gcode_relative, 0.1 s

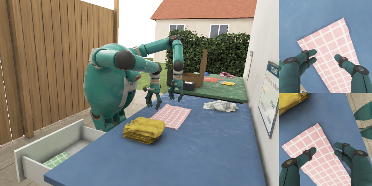R 357 -110 906, 1 -1 -100, -89 45 -1, 47, tips 0 -33 145, 12 31 147, -12 31 147. L 429 132 907, 1 1 -100, 89 -46 1, 46, tips 0 32 145, 12 -31 147, -12 -31 147. Base. Camera 780 -1163 1290, -43 86 -26, 89 46 4

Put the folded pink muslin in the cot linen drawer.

T1 G91 G1 X0.9 Y7.6 Z0.0 A0.2 B0.0 C-3.8 S47.1
T2 G91 G1 X8.0 Y-6.9 Z-0.1 A0.0 B0.1 C-3.9 S46.3
